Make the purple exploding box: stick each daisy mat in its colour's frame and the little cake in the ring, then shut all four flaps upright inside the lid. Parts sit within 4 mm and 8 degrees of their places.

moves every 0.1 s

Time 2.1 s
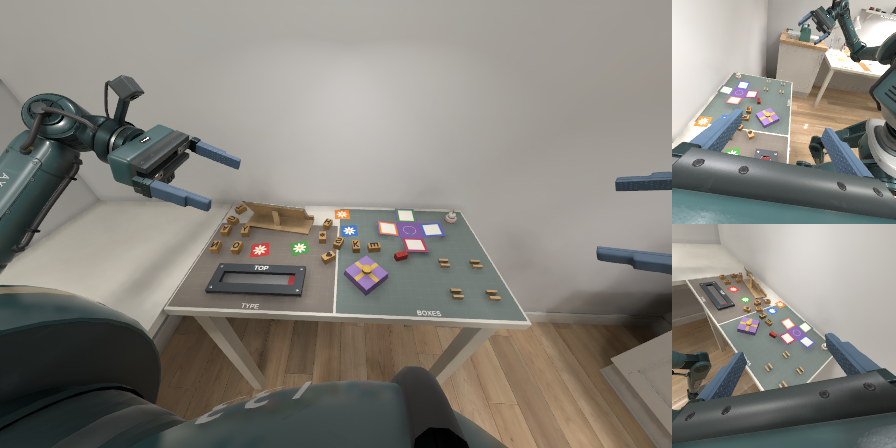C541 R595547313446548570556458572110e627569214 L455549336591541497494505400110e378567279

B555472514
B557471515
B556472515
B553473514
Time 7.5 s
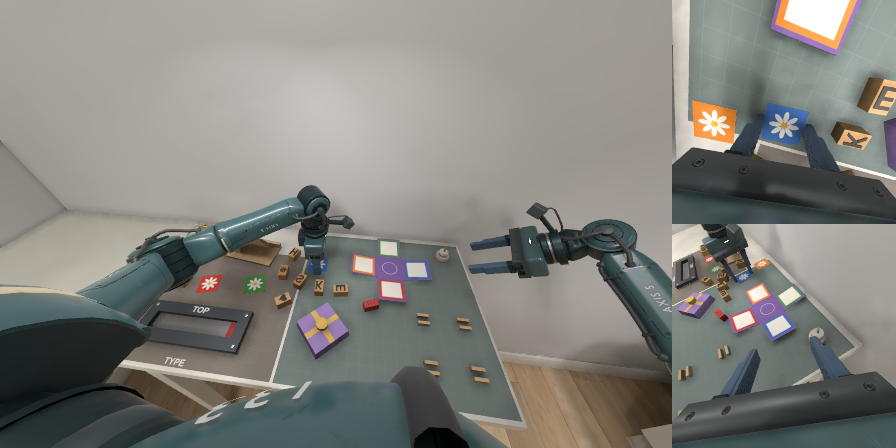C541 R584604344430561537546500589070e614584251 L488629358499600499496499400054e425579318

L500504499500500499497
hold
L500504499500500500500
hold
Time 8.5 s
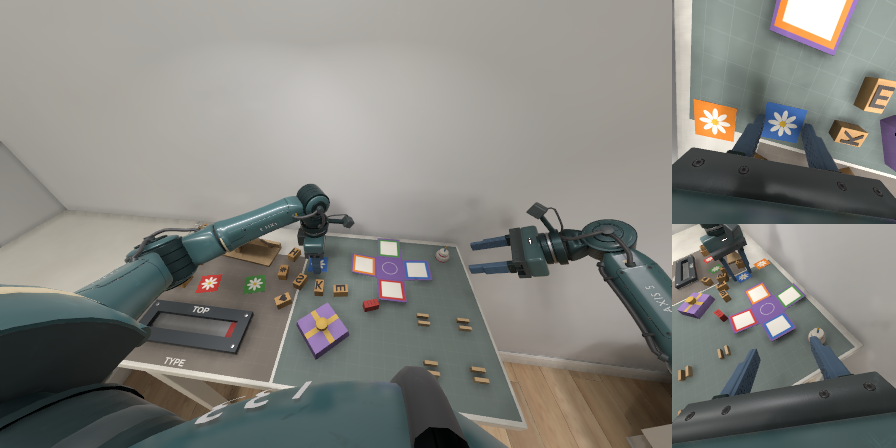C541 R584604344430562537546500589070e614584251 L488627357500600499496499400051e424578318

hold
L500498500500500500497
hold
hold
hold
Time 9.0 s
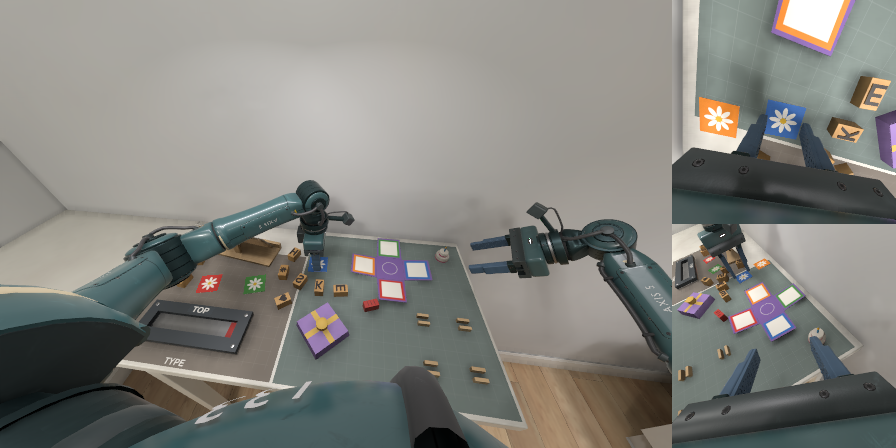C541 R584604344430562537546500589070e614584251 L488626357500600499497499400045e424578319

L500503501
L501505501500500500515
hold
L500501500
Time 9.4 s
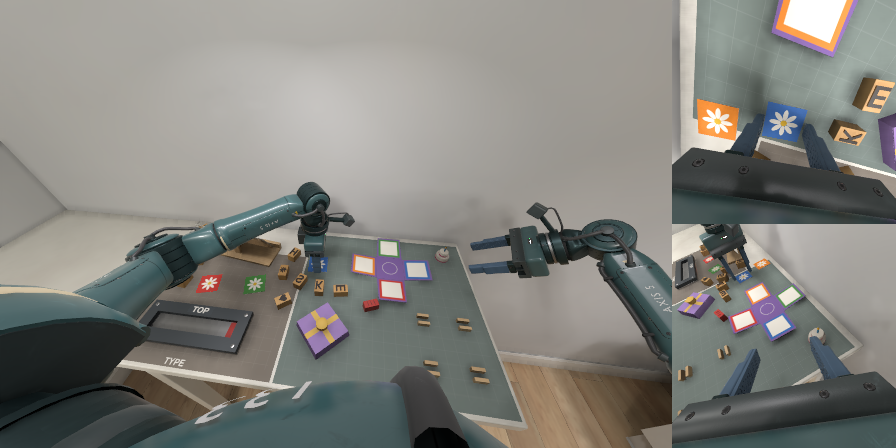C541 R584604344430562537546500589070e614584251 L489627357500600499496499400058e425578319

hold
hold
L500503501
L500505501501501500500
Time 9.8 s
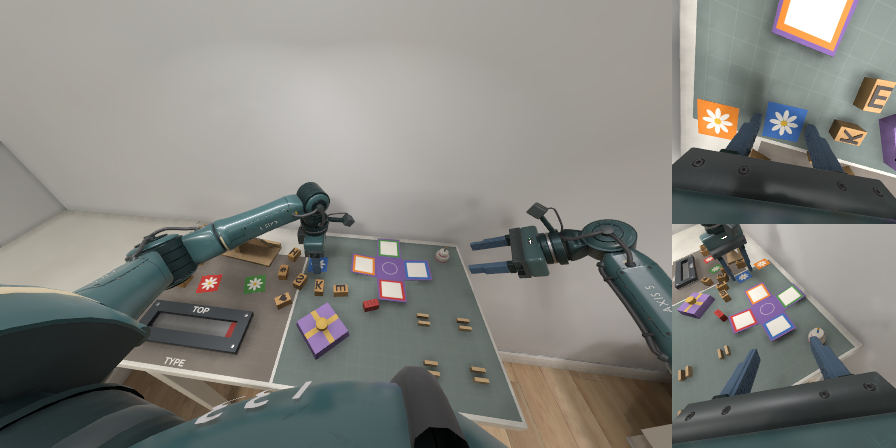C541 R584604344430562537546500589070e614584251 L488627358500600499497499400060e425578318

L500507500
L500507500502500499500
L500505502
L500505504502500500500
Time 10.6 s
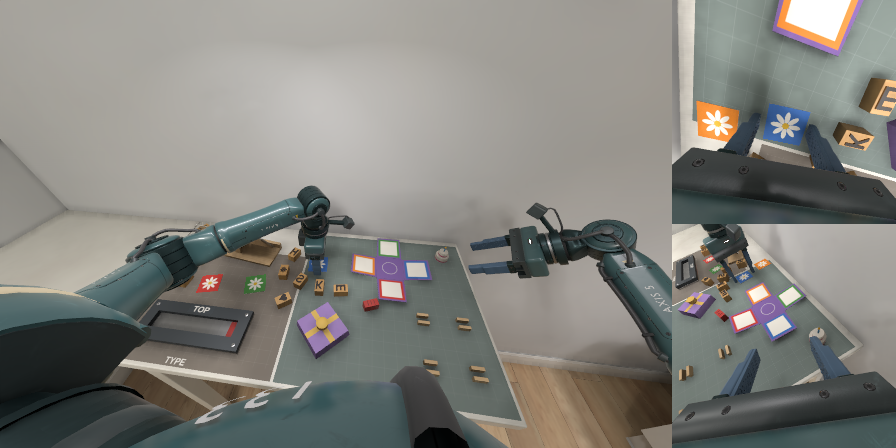C541 R584604344430561537546500589070e614584251 L489629359500600502496502400063e425579319

L500502508501500499500
L500498504498500499500
L500495500
L500493499
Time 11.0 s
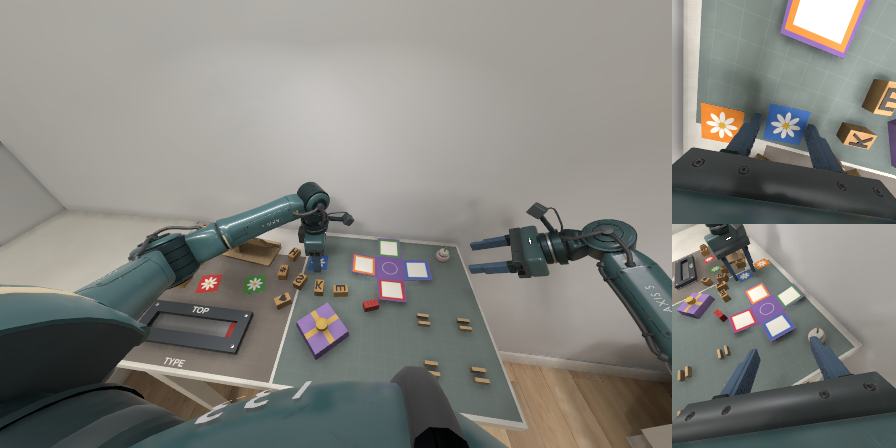C541 R584604344430562536546500589070e614584250 L489629359500600499496499400060e425578319

hold
L500499501
hold
hold
L500502499
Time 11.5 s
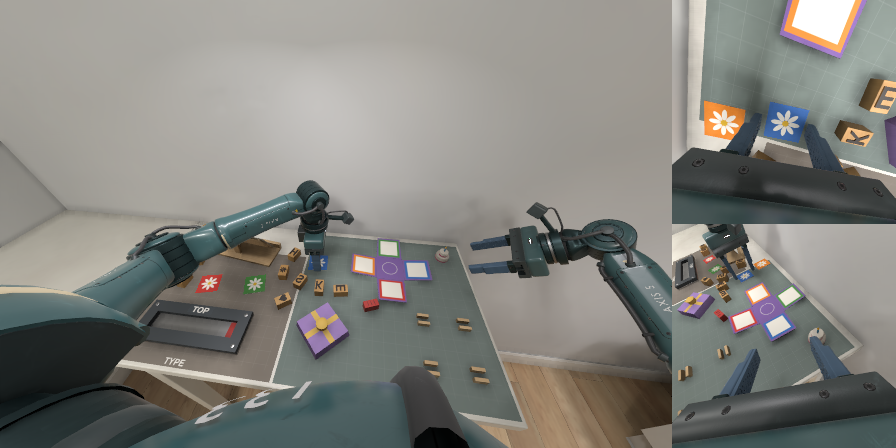C541 R584604344430562537546500589070e614584251 L489627360500600500496500400060e425578319

L500505498
L500509499
L500511500
L500508500
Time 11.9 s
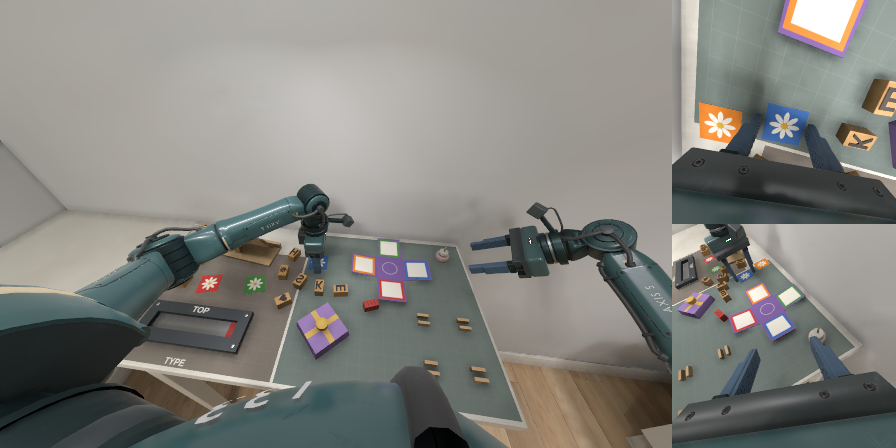C541 R584604344430561537546500589070e614584251 L489629360500600500496500400061e425578319

hold
hold
hold
L500506499500500500500
L500504499500500500497
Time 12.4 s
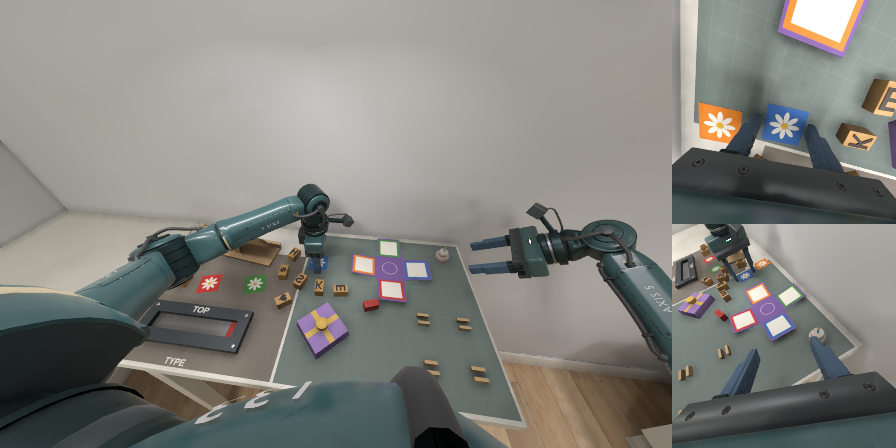C541 R584604344430561537546500589070e614584251 L489629360500600499496499400061e425578319

L500504499500500500496
hold
L500504500500500500497
hold
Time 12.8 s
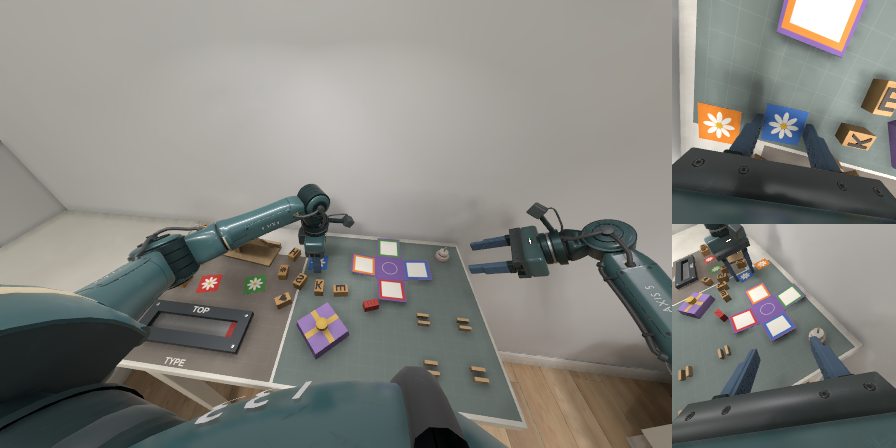C541 R584604344430561537546500589070e614584251 L489629359500600499496499400055e425578319

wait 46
L500502500
L500500500
L500498500500500500497
L500496500
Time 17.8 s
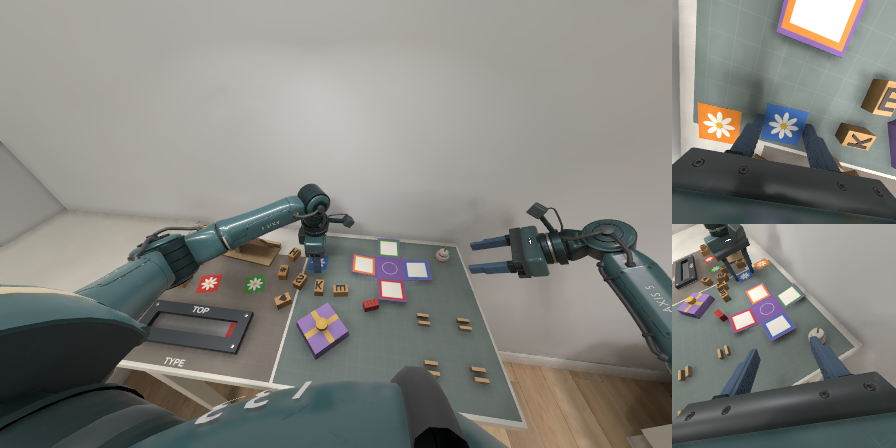C541 R584604344430562537546500589070e614584251 L489629359500600499496499400053e425578319

L500492500
L500490501500500499497
L500493501
L500498500500500500497
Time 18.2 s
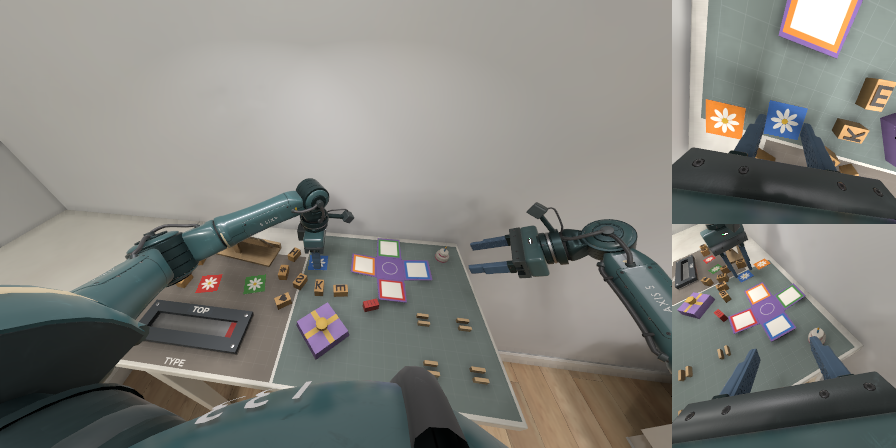C541 R584604344430562537546500589070e614584251 L488626359500600499496499400049e425577319

hold
hold
L500503499
L500506499500501500515
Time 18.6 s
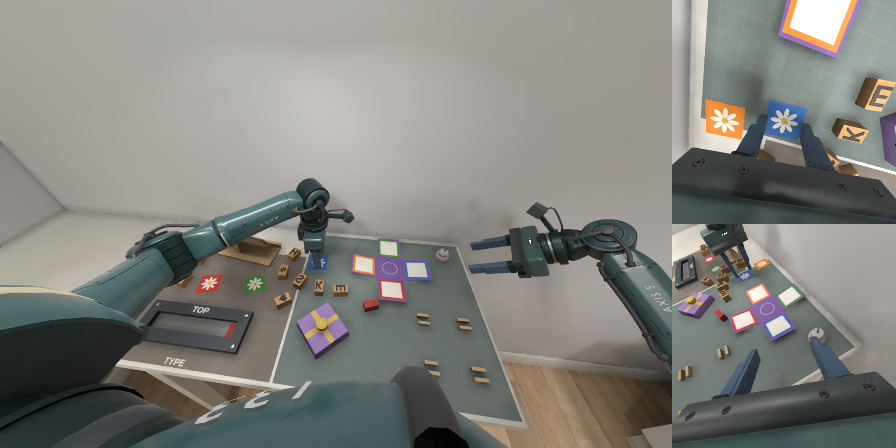C541 R584604344430562537546500589070e614584251 L489626359500600499496499400046e425577319

hold
L500501501500500500500
hold
L500500500
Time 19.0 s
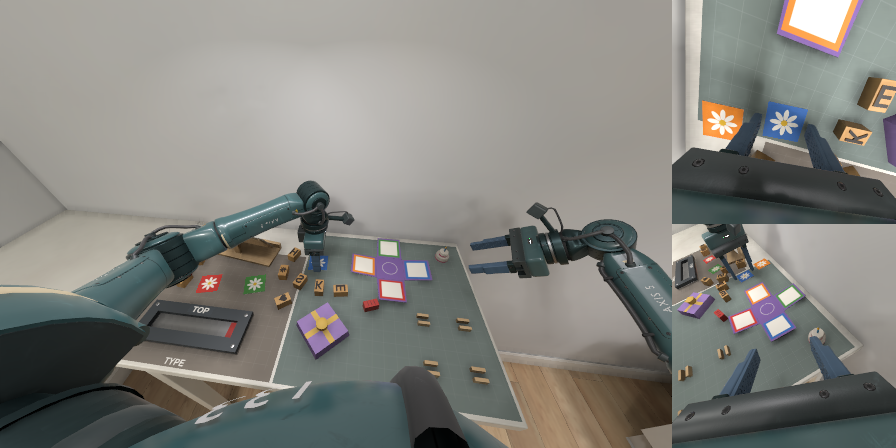C541 R584604344430562537546500589070e614584251 L488627359500600499495499400061e425577319

L500502500
L500505500499500500500
L500508500
L500508499499500500500
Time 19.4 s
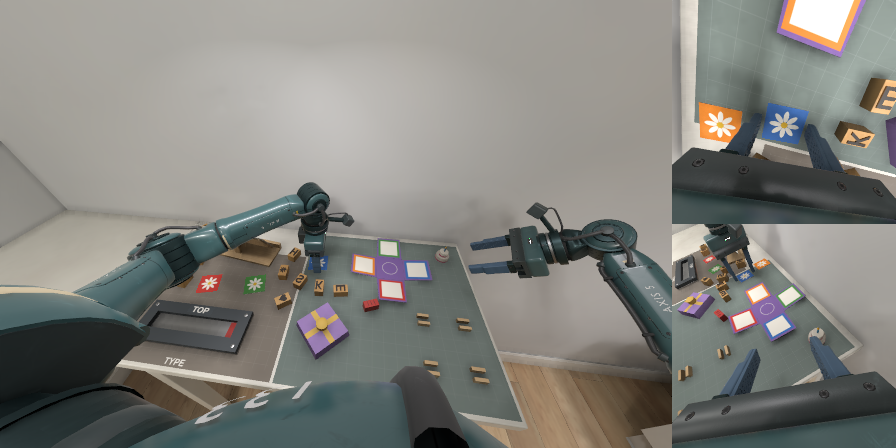C541 R584604344430562537546500589070e614584251 L489629359500600498495498400061e425578319

L500505497498500500500
L500505495497500500500
L499505493496500500500
L499506492496500500500
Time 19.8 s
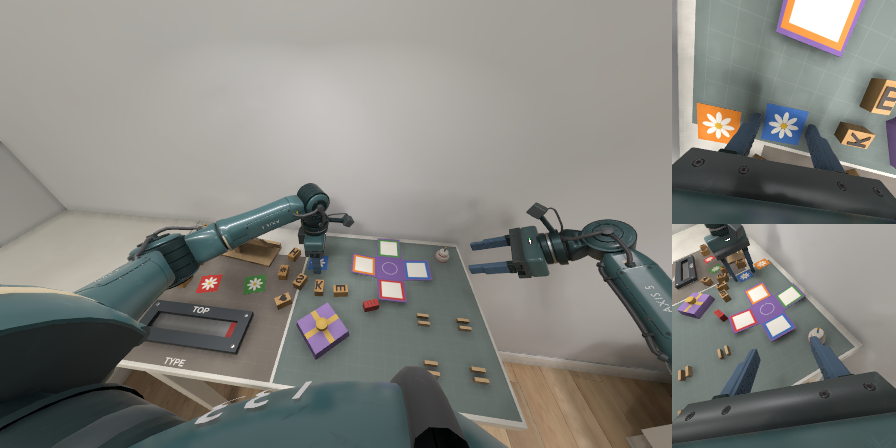C541 R584604344430562537546500589070e614584251 L489629359500600498495498400062e425578319

L499506490495500501500
L499505490496500501500
L500502493499500500500
L500498499503500500500
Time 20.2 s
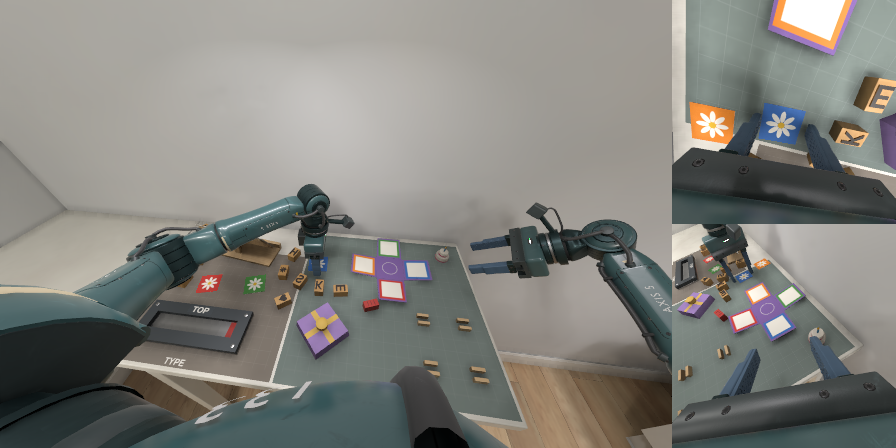C541 R584604344430562537546500589070e614584251 L488629357500600497495497400061e425578319

L500495501
L500494501
L500497500500500500500
L500499500
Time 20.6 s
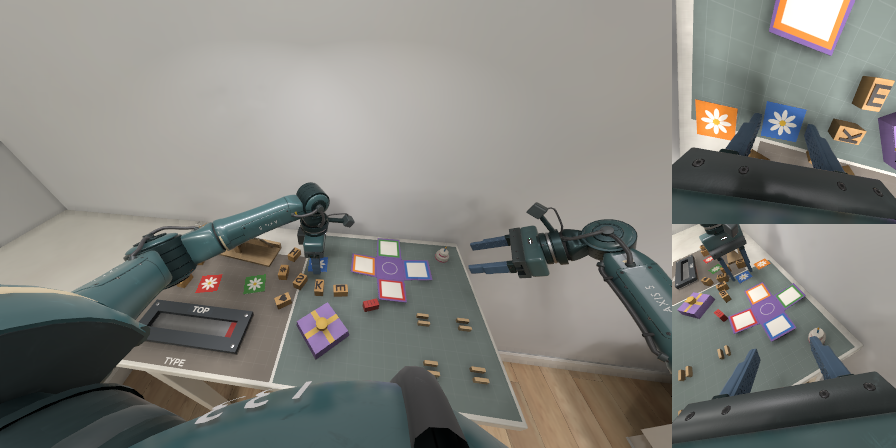C541 R584604344430562537546500589070e614584251 L488627357500600499495499400061e424578319

hold
hold
L500502501
L500505502
L500509501
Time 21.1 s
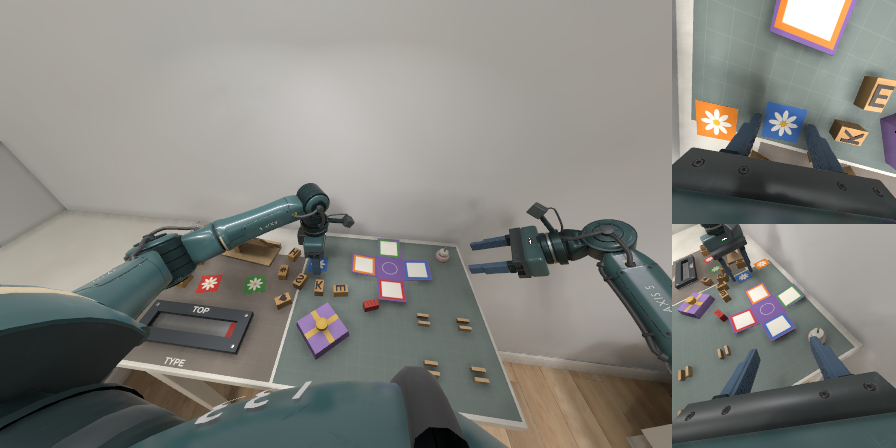C541 R584604344430562537546500589070e614584251 L488628357500600499495499400061e424578319

L500511500
L500508500
hold
hold
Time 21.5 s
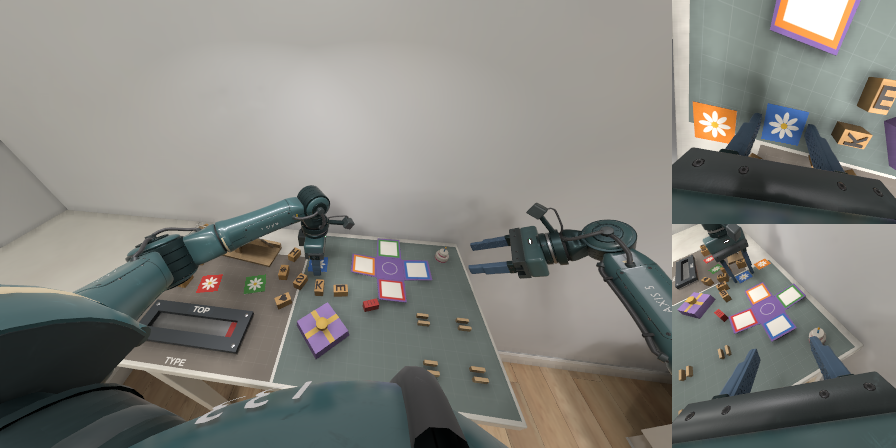C541 R584604344430561537546500589070e614584251 L489629358500600499495499400061e425578319

hold
L500506500
L500504500500500499497
L500504500500500499496
hold
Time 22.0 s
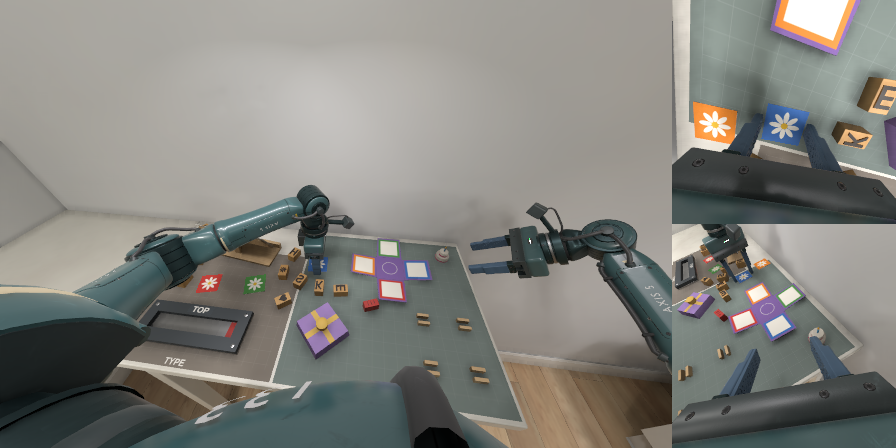C541 R584604344430562537546500589070e614584251 L488629358500600499495499400058e424578319

L500504500500500500497
hold
hold
L500504500500500500497
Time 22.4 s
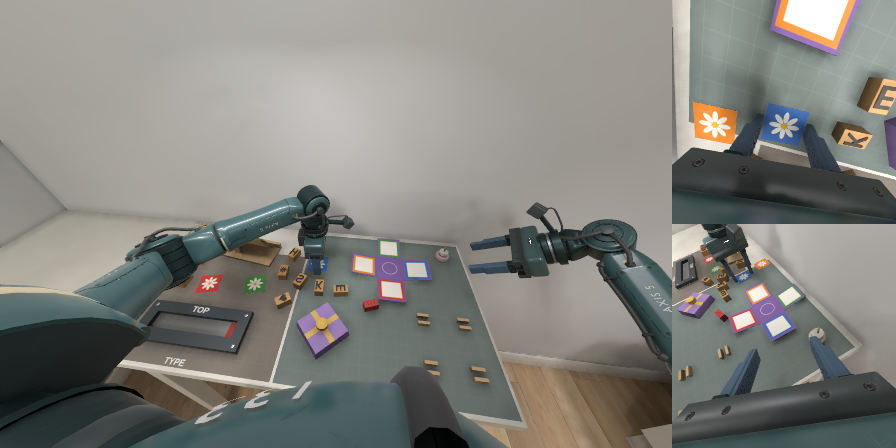C541 R584604344430561537546500589070e614584251 L489629358500600499495499400054e425578319

hold
L499504499500500500497
L499504499
hold
L499502500500500500496
L499500500500500500508
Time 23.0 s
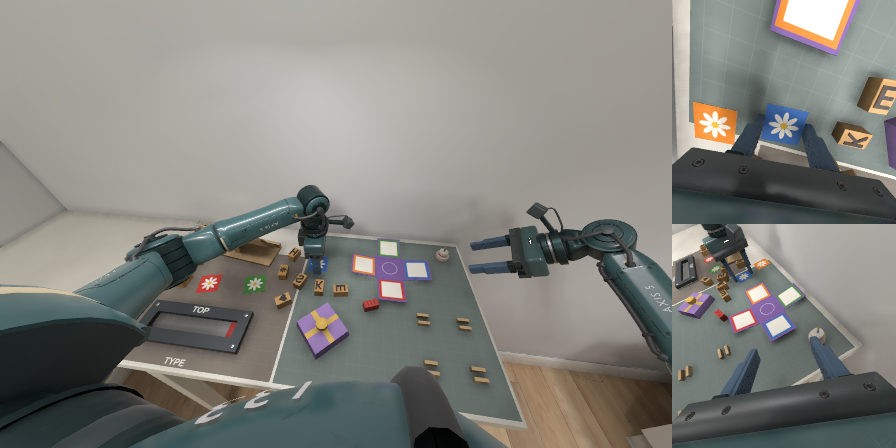C541 R584604344430562537546500589070e614584251 L488629358500600499495499400053e424578318

L500498500
L500496499
L500492499
L500490500
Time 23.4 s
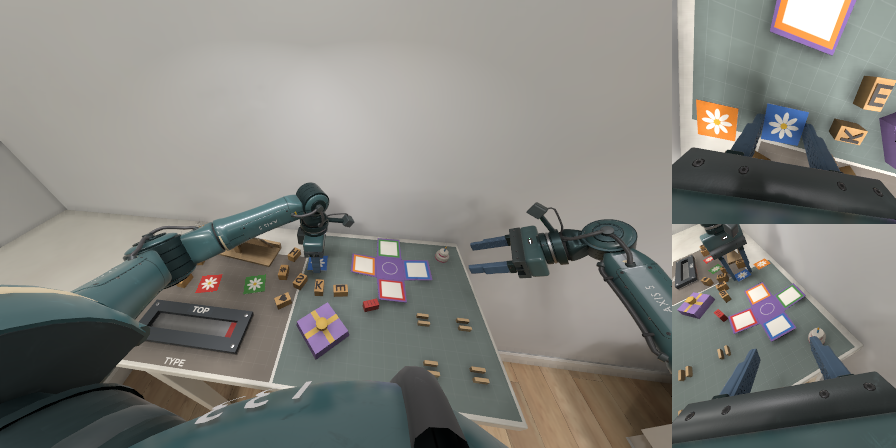C541 R584604344430562537546500589070e614584251 L488627357500600499495499400053e424578319

L500493501
hold
L500500500
hold
L503500499
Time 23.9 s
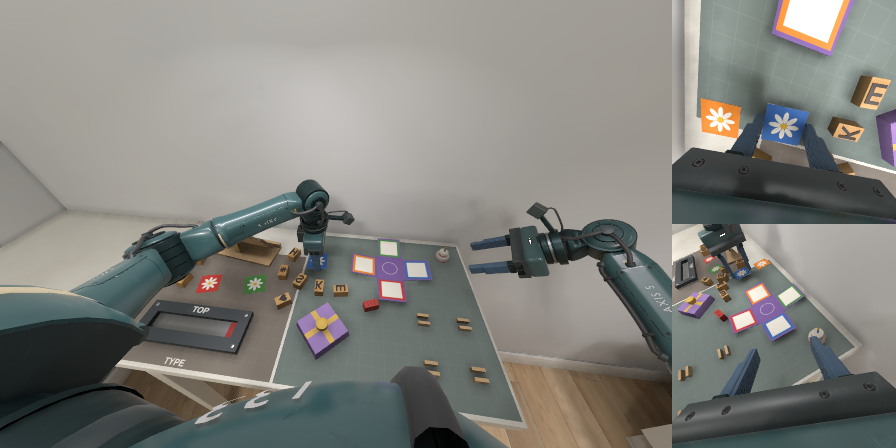C541 R584604344430562537546500589070e614584251 L488626358500600499495499400053e424577319

L516496498500501499500
L532491497500502498500
L544492496500502498500e534504507
L550495495500501497500
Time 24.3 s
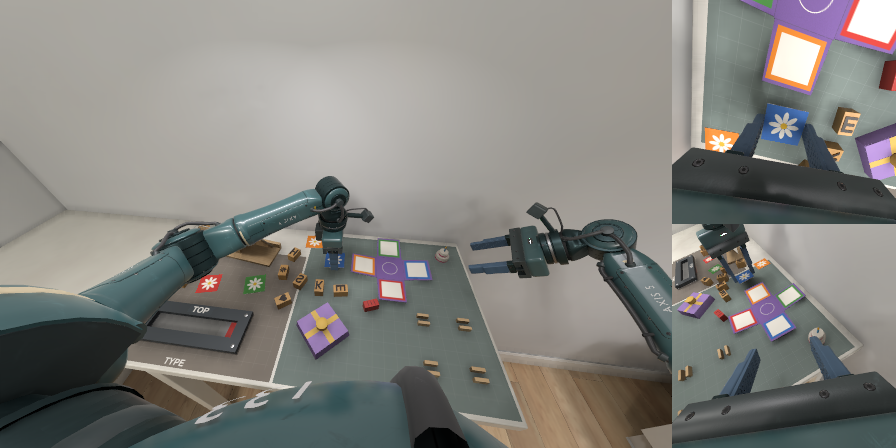C541 R584604344430562537546500589070e614584251 L501623356502600499493499400053e433577321

L553497495500501497500
L553497495500502497500
L554497494500502497500
L553497494500501497500
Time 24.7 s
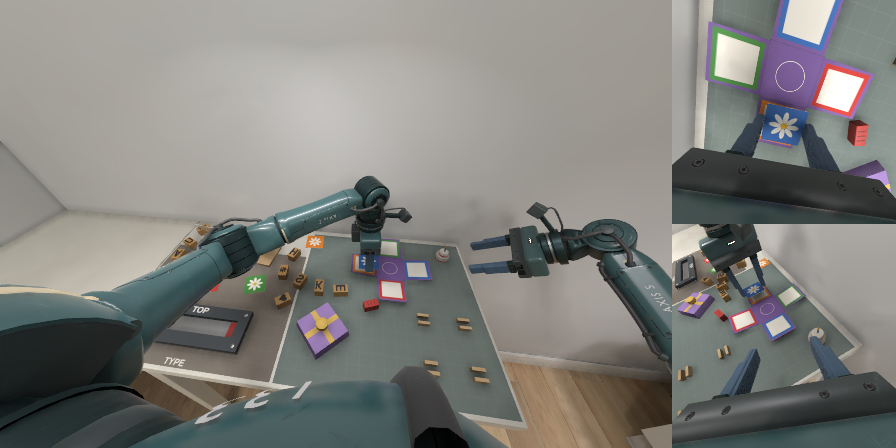C541 R584604344430562537546500589070e614584251 L527621354507600499491499400053e453577323

L553497495500502497500
L553497495500502497500
L551497495500501497500
L547498495500501497500
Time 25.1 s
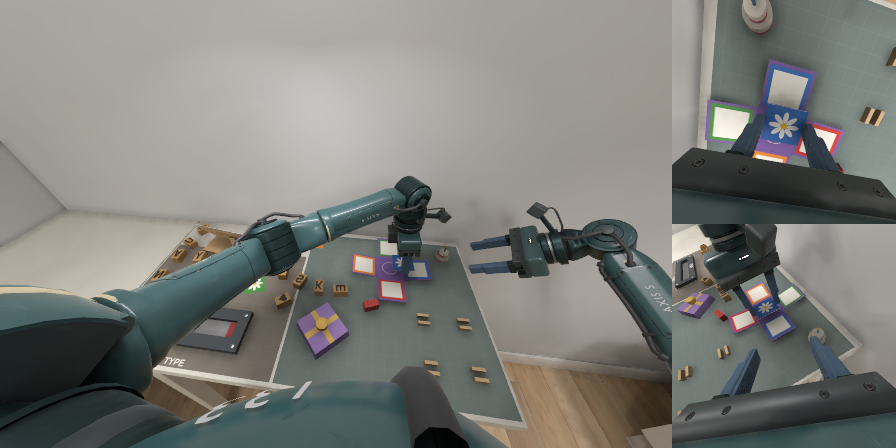C541 R584604344430562537546500589070e614584251 L550620351511599498489499401053e473572321

L536505496501502497500
L523512498501502497500
L511510499
hold
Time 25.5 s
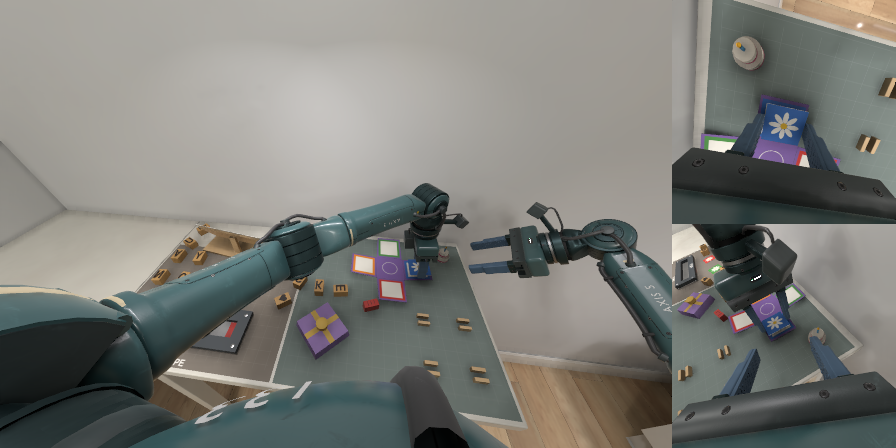C541 R584604344430562537546500589070e614584251 L558623350513599498486500401053e484569318

hold
hold
L499504503
L498507505
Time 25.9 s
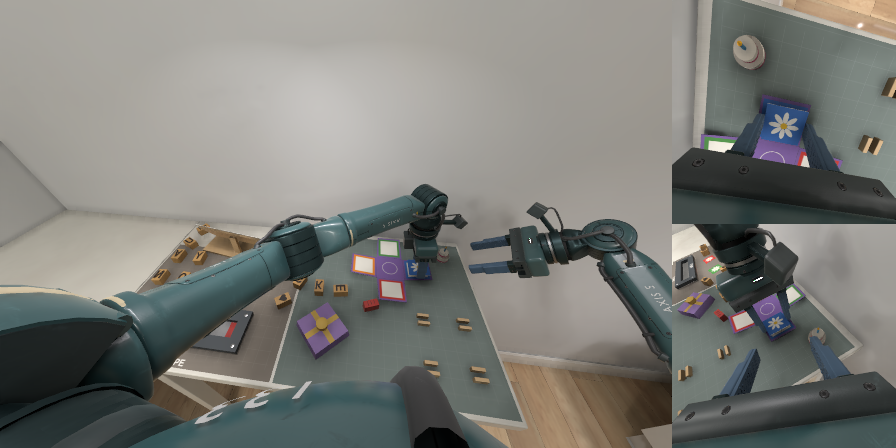C541 R584604344430562537546500589070e614584251 L558624351514599498486500401053e484570317

L499508503
L500507501
L500505500
L500504500
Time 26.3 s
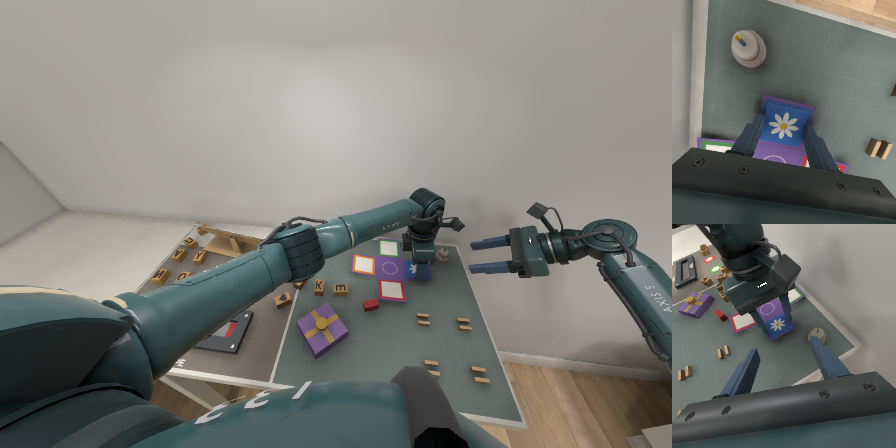C541 R584604344430562537546500589070e614584251 L558627352514599498486500401053e484570317

hold
hold
hold
L500500500500500500510
L500500500500500500504
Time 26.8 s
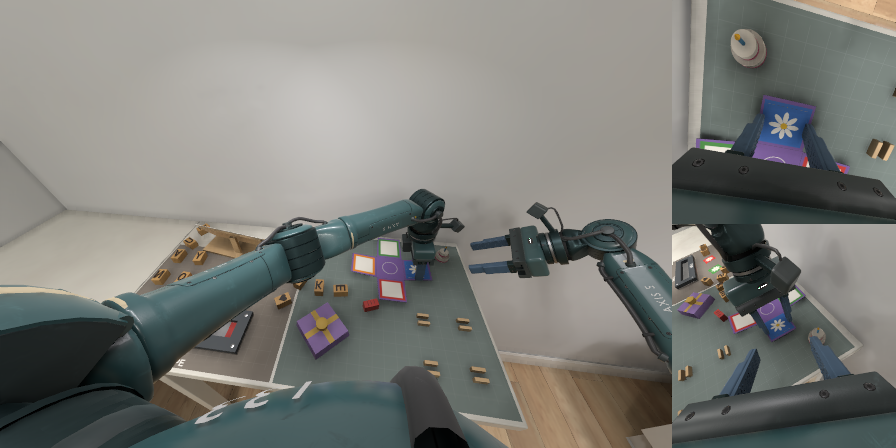C541 R584604344430562537546500589070e614584251 L558627352514599498486500401054e484570317

hold
hold
L500499500
L499496500500500501500
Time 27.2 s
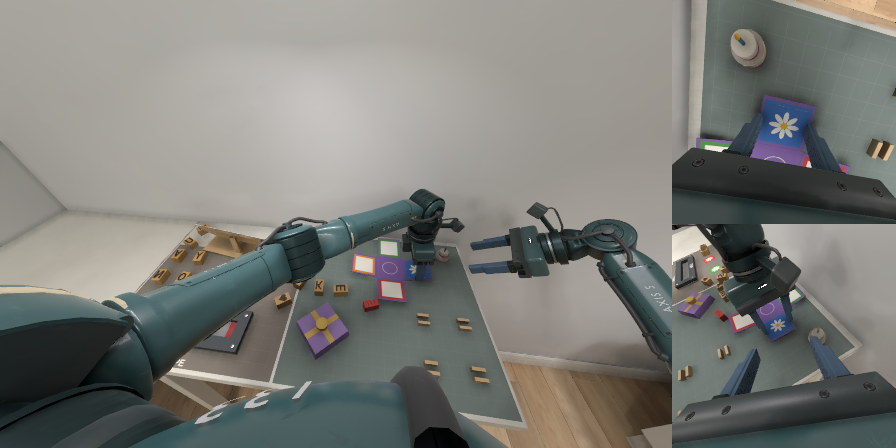C541 R584604344430562537546500589070e614584251 L558627352514599498486500401057e484570317

L499495500500500502496
L500497500500500501500
L500499500500500500496
hold
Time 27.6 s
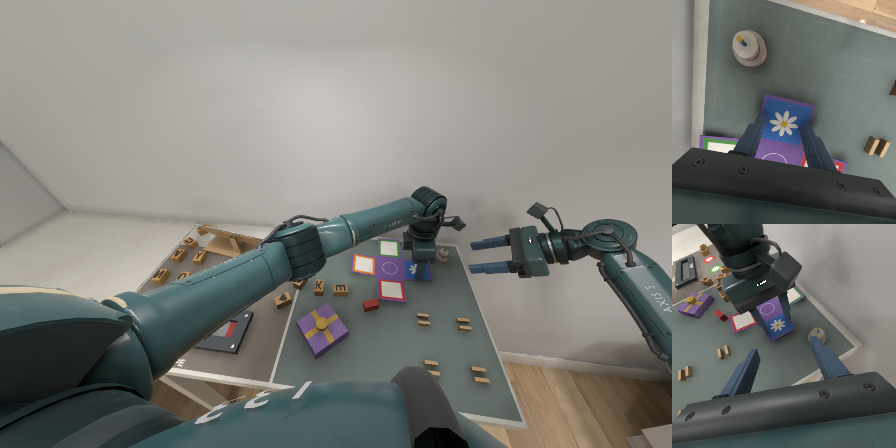C541 R584604344430562537546500589070e614584251 L558626352512599498486500401050e485569317

L500500500500500500496
hold
L500500500500500500496
hold
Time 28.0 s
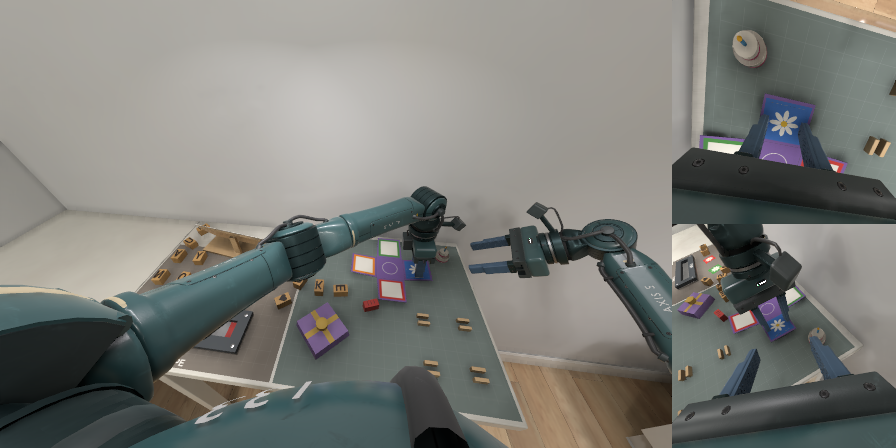C541 R584604344430562537546500589070e614584251 L558626352512599498486500401041e485569317

L500500500500500500496
hold
L500500500500500500496
hold
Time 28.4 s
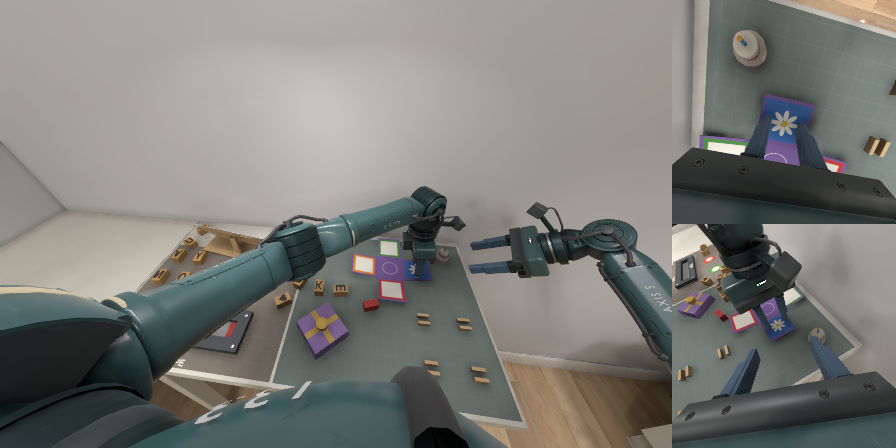C541 R584604344430562537546500589070e614584251 L558626352512599498486500401033e485569317

L500502500500500501500
L500504500500500503500
L501505500501500506500
L501506500501500509500
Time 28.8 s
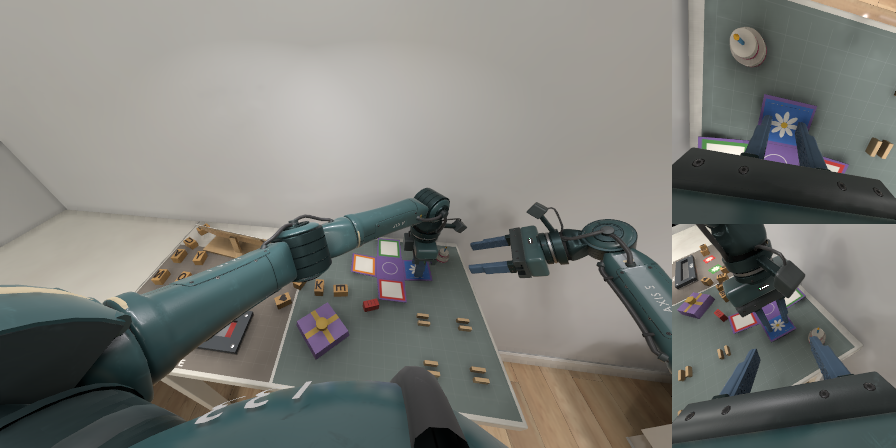C541 R584604344430562537546500589070e614584251 L558627352507600499486500401033e488568315

L501505499501500508500
L500503499
L500504500
hold
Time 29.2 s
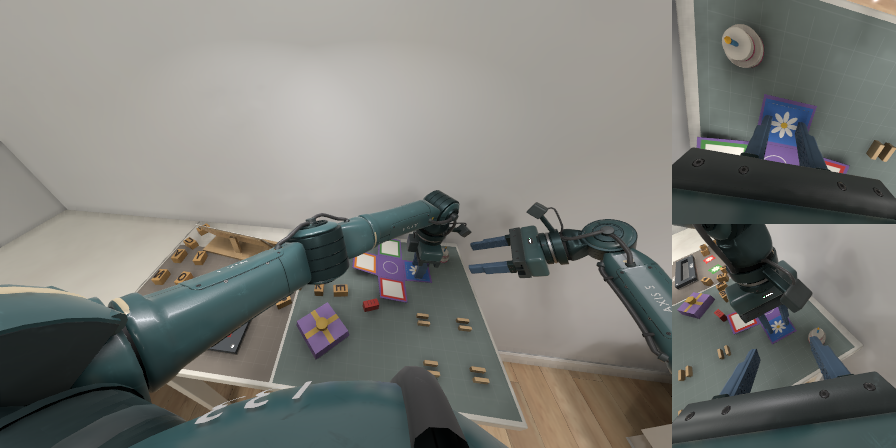C541 R584604344430562537546500589070e614584251 L558628352500600500486500401033e495565312

hold
hold
L499497500
L498489500500500500527
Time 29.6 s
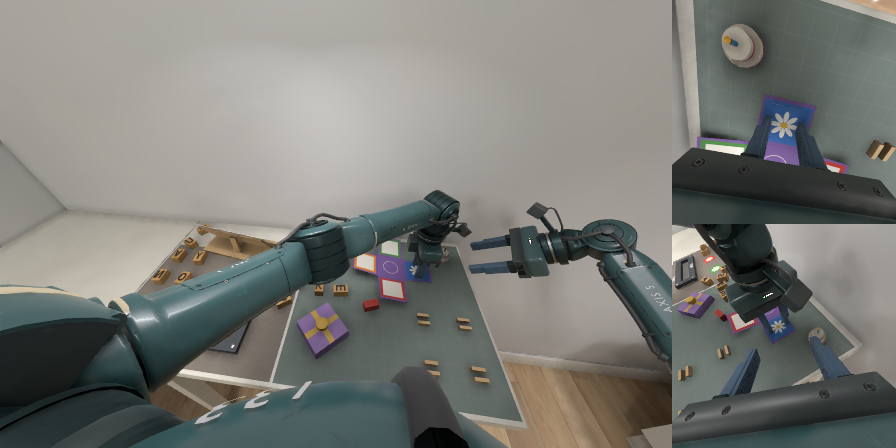C541 R584604344430562537546500589070e614584251 L558628351500600500486500401033e494565313

L493472500500499500500e484500512
L486458499500498500500e475499517
L479453500500498500500
L475455499500498500500
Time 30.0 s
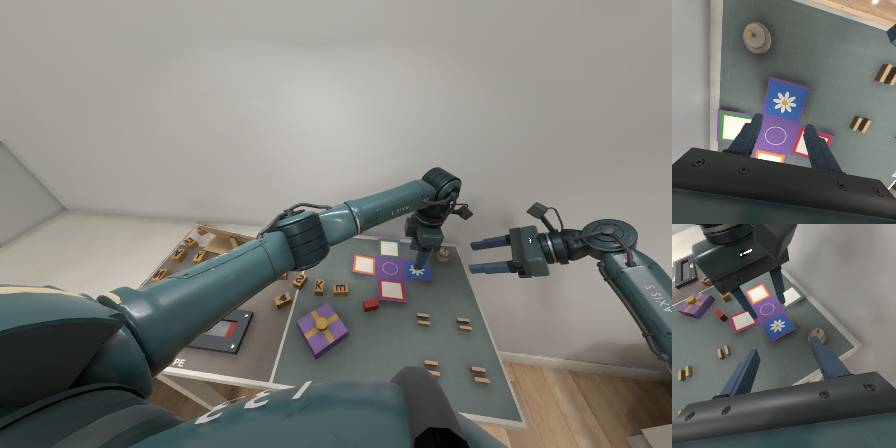C541 R584604344430562537546500589070e614584251 L552612351500600500488500401060e485564319

L470459498500498500500
L465464498500498500500e463491518
L458476497499498500500e454487519
L452489496499498500500e446487517
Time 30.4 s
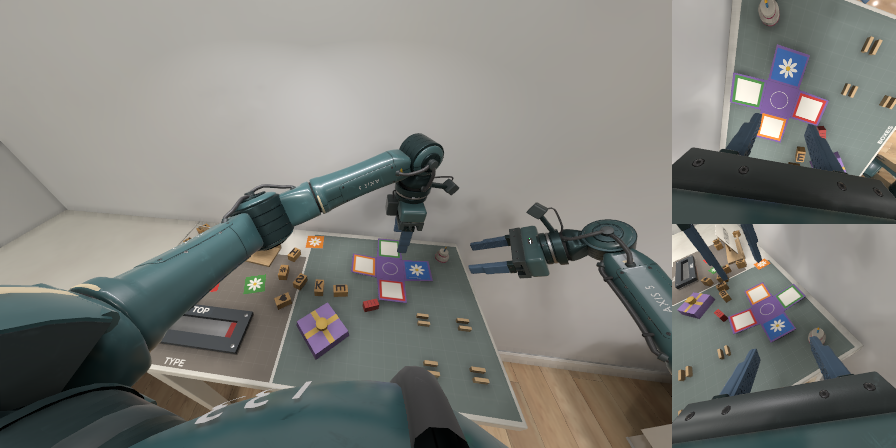C541 R584604344430561537546500589070e614584251 L537597350501600501492501400060e467560327

L449497496499498500500e442485513
L447499496499498501500e442483508
L447500496499498501500e445488502
L448501496499498500500
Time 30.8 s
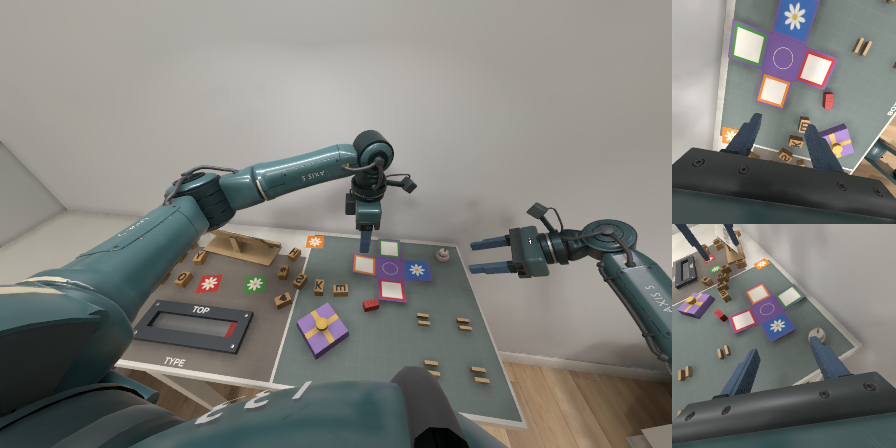C541 R584604344430561537546500589070e614584251 L515596349500600501495501400060e442554331

L448501497499498500500
L449501497499498500500
L448501497
L447501496500498501500
